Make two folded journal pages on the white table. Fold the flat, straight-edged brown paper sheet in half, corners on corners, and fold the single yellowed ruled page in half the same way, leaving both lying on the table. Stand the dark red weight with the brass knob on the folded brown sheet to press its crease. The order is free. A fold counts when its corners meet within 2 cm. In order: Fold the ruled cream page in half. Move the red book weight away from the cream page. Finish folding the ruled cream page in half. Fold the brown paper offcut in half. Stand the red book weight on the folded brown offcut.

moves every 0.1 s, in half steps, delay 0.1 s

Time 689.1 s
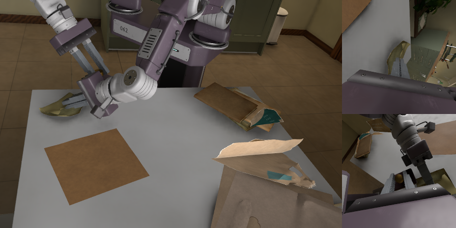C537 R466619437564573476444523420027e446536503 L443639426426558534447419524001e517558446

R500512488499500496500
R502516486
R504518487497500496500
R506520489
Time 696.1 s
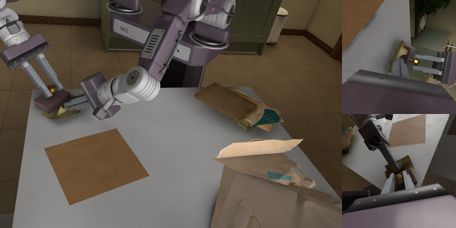C537 R436630426561575473440521422027e430565495 L445638423427559534446419525001e518559445

L502506502
hold
hold
L504500499500492500500
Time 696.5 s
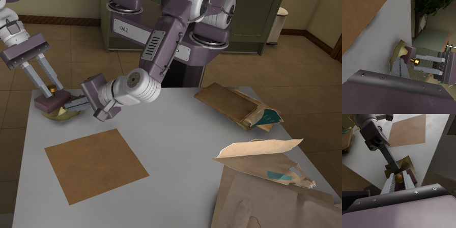C537 R436630426561575473440521422027e430565495 L445639423426559534447419524001e518560445

L506496499500484500500
L510494496500474498500
L511496496500466498500
L511498494500462500500
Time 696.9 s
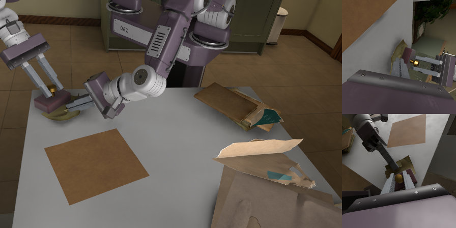C537 R436630426561575473441521422027e429565495 L447638422422559523444419516001e520554447

L511498494500466500500
L510498496500478498500
L504500499
hold
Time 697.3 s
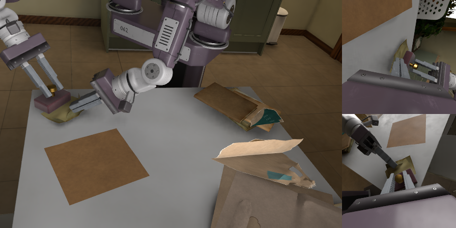C537 R436630426561575474441521422027e429566495 L449638422419559506441419505001e521547450

hold
L500492500500502500510
L498486500500504500524
L496484501500516502500
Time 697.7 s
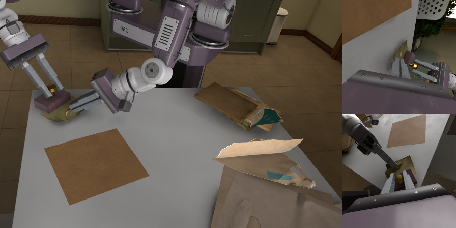C537 R436630426561575474441521422027e429565495 L448637421419559507441419505018e521546451

L500490500500528500511
L500488498500534500500
L502492500500536500504
L502496502500536500500
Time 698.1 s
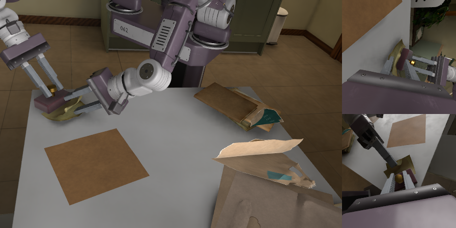C537 R436630426561575473440521422027e429565495 L448635421422558523444419517040e521550448

L502498502500532500500
L500498502500518500500
L500498502500506500500
hold
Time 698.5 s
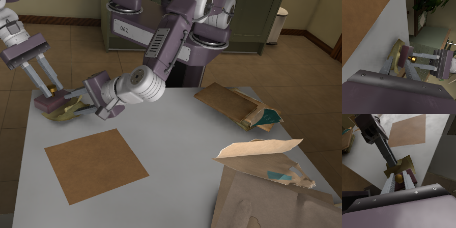C537 R436630426561575473440521422027e429565496 L448634421428559537448419527040e520559444

hold
L492504503494496487494
L487508504488492476484
L487510504485490470500
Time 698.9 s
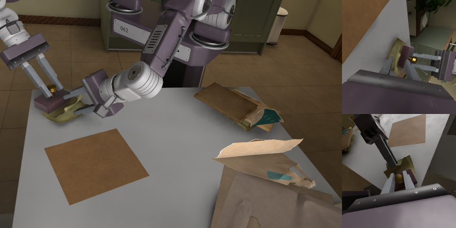C537 R436630426561575473440521422027e429565495 L448635421431564534443423528039e520558445

L488512502485490470490
L490512502487492472500
L492510501487494474497
L494506501491498483500
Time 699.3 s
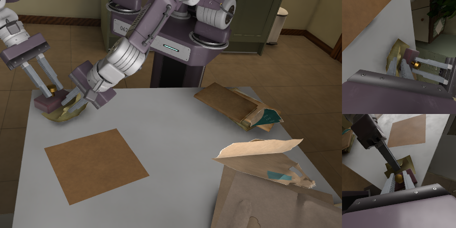C537 R436630426561575473441521422027e429565495 L445638422445580523426440531012e514552451

L496502503496500490500
L498502502499500496500
hold
hold
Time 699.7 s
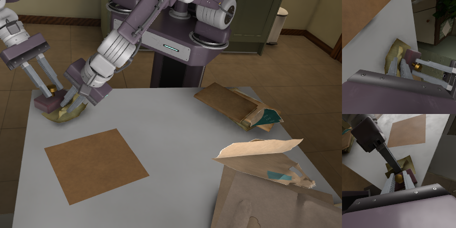C537 R436630426561575473440521422027e429565495 L444638422450584521422446532012e512551453

hold
L506500499500500500495
L510500498500500500487
L510500496
L508500499
L504500499500500502500
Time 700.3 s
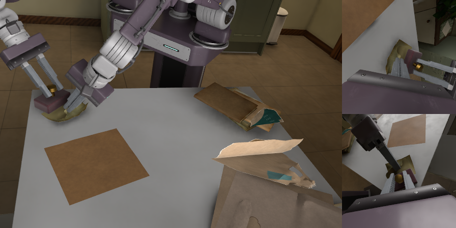C537 R436630426561575473440521422027e429565495 L446639421450584521422446532001e512551453

L502500500501500506500
L500500502507500515500
L500498502510500525500
L498498502513500530500
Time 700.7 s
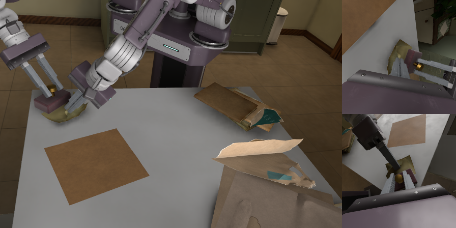C537 R436630426561575473440521422027e429565495 L446639421445581522425441531001e514551452

L498500502513500530500
L500502502513500530500
L500504502511500527500
L500504502507500517500
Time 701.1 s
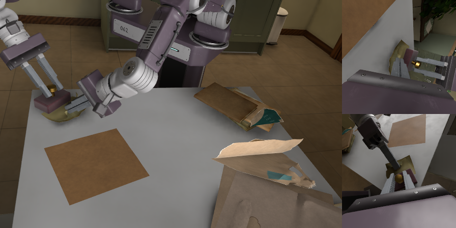C537 R436630426561575473440521422027e429565495 L446639421430565529440424525001e518556447

hold
hold
hold
R500494510
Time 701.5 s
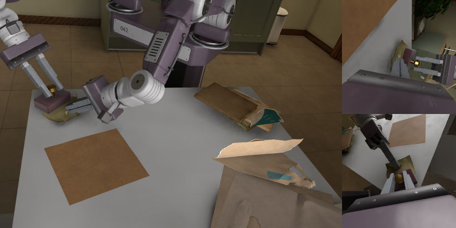C537 R436630426561575473440521422027e429566495 L446639421425558531446418522001e520559445

R501480518
R509466531500498500500
R518458544500494500500
R529464550500492500500
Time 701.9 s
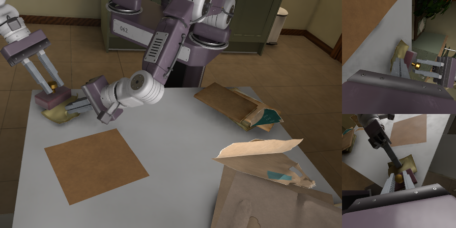C537 R437628429561575474441521422027e430559497 L446639421425558531447418522001e520559445

R539476548500492500500
R552486540500490500500
R557492527500488498500
R560496506502490498500
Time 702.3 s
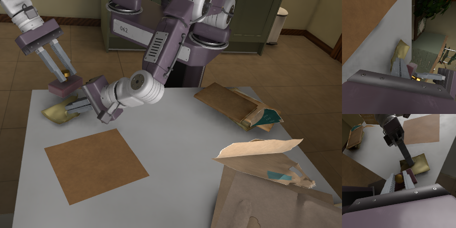C537 R444624438561575477445520419027e435545502 L446639421425558531446418522001e520559445

R559500488500492500500
R557502478500492498500
R554500474499494496500
R554498470499498492500
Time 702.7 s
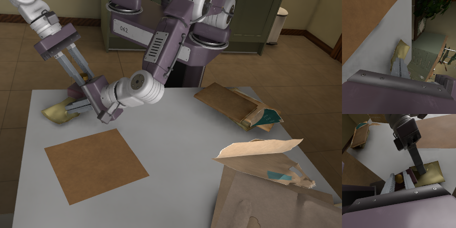C537 R457625437564575482451521416027e440544499 L446639421424558531447418522001e520559445

R552498471496500490500
R535502482497500492500
R517502493
R504498499500500498500
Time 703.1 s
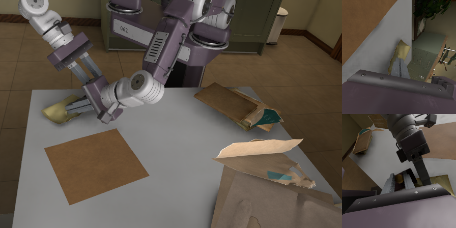C537 R468627431568571481453522415027e444547495 L446639421424558531447418522001e520559445

hold
hold
hold
R501502504
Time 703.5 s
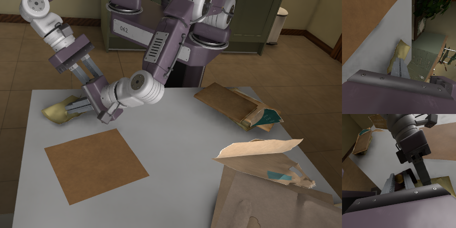C537 R468627430568571481453523415027e444548495 L446639421424558531447418522001e520559445

R503508504
R502510502
R500508502
R500504502
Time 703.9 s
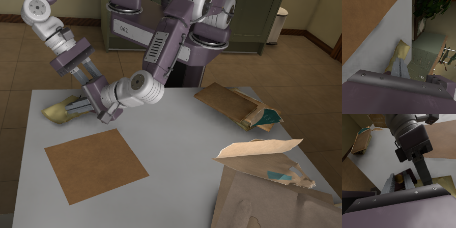C537 R469630430568571481453522415027e444549494 L446639421424558531447418522001e520559445

R499504504 L501504504
R498504502 L500498502
L502490502
L502480500500504498500
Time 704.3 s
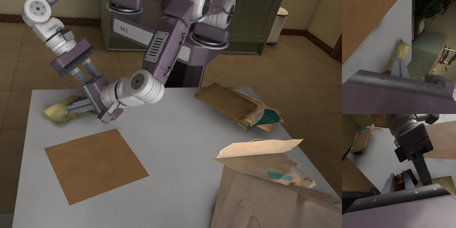C537 R469630430568571481453522414027e444550494 L446639421425558531446419522001e520559445

L503476495500506500500
L505482491500510500500
L508492488500514500500
L512506486500516500500
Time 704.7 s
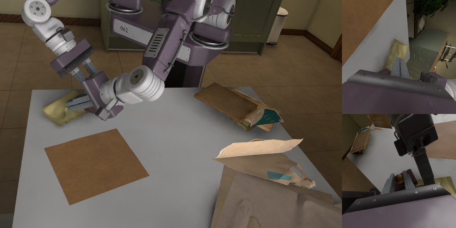C537 R469630430568571481453522414027e444550494 L447635420427559535447419525001e520559445

L510516486500516500500
L505512493
L502504500
hold
